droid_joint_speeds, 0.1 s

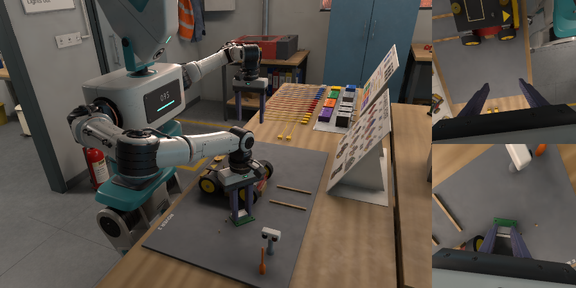R joints 96 27 -106 98 -86 76 -71, 454 -99 29, 0 0 -100, -63 -78 0, 35. L joints 116 71 -97 126 107 -99 145, 340 294 176, 0 0 -100, -100 1 0, 84. Torso joints 367. Base. Camera 732 -789 658, -41 79 -46, 90 43 -5

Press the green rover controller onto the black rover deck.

[0.00, 0.00, 0.00, 0.00, 0.00, 0.00, 0.00, 1.00, 0.00, 0.00, 0.00, 0.00, 0.00, 0.00, 0.00, 0.34, 0.000, 0.000, 0.000, 0.00]
